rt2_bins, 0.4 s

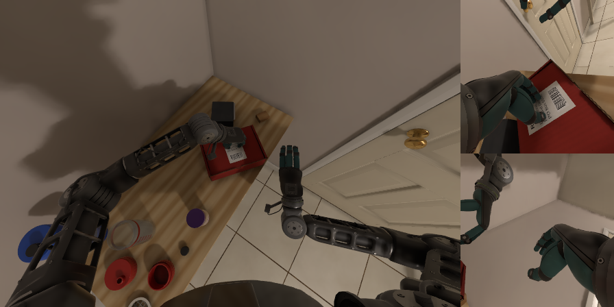R 399 -208 1035, 94 -26 -21, 28 29 92, 42, tips 14 18 124, 21 75 125, 4 75 125, -12 75 122. L 494 -38 924, 9 3 -100, -23 97 1, 30, tips 15 -25 125, 21 -70 126, 4 -69 125, -13 -70 121. Base. Camera 218 -4 1521, 38 -3 -93, -7 -100 0

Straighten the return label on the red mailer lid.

0 128 128 128 128 128 128 143 128 128 128 128 128 128 128 128 128 128 128 128 127 128 127 128 128 128 176 128 128 128 128 129 128 128 128 128 128 128 128 128 128 128
